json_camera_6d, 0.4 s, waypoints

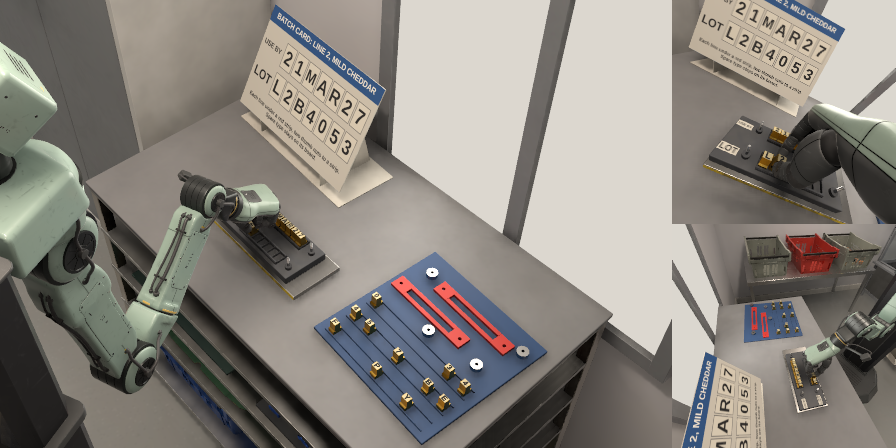R -183 0 1905, -8 53 84, 81 -45 36, 0, tips 20 43 148, 22 71 150, 8 54 76, -13 52 67. Camera 2249, 0 -68 -73
{"arm": {"position": [-0.183, 0.000, 1.905], "rotation": [-0.576, -0.712, 0.401, 0.814, -0.455, 0.362], "gripper": 0.000, "thumb": [0.020, 0.043, 0.148], "index": [0.022, 0.071, 0.150], "middle": [0.008, 0.054, 0.076], "ring": [-0.013, 0.052, 0.067]}}

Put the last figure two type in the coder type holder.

{"arm": {"position": [-0.183, 0.003, 1.907], "rotation": [-0.576, -0.681, 0.452, 0.817, -0.457, 0.353], "gripper": 0.000, "thumb": [0.021, 0.053, 0.145], "index": [0.023, 0.060, 0.147], "middle": [0.008, 0.054, 0.076], "ring": [-0.013, 0.051, 0.068]}}
